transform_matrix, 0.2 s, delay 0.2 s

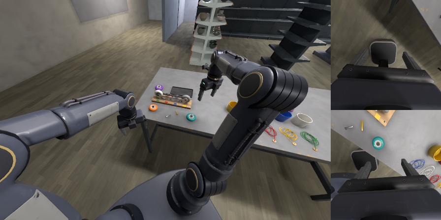R 393 -474 217, 0 3 -100, 1 -100 -3, 89. L 399 -28 149, 3 -1 -100, -8 -100 1, 100. Camera 43 -35 651, 61 -29 -74, -43 -90 0
right matrix: 1.000 0.009 -0.003 0.393 0.009 -0.999 0.032 -0.474 -0.003 -0.032 -0.999 0.217; gripper: 0.089
left matrix: 0.997 -0.076 0.029 0.399 -0.075 -0.997 -0.013 -0.028 0.030 0.011 -1.000 0.149; gripper: 0.100

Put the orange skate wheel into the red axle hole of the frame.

right matrix: 0.999 0.042 -0.012 0.410 0.043 -0.989 0.142 -0.441 -0.006 -0.143 -0.990 0.208; gripper: 0.052
left matrix: 0.930 -0.342 0.131 0.476 -0.333 -0.939 -0.089 -0.086 0.154 0.039 -0.987 0.123
